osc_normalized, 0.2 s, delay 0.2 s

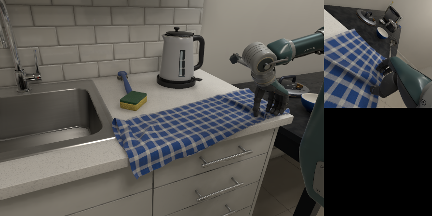R 443 -228 16, 1 -1 -100, 9 -100 1, 52, tips 15 14 125, 21 81 126, 4 81 126, -13 79 123, -29 80 110. Camera -32 380 354, 81 -39 -44, -41 -91 3

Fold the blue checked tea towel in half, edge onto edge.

[0.001, -0.026, -0.001, 0.000, 0.000, 0.000, -1.00, -0.001, -0.017, -0.004, 0.000, 0.000, 0.000, 0.000, 0.020, 0.000, 0.000, 0.000, 0.000, 0.000, 0.000, 0.000]
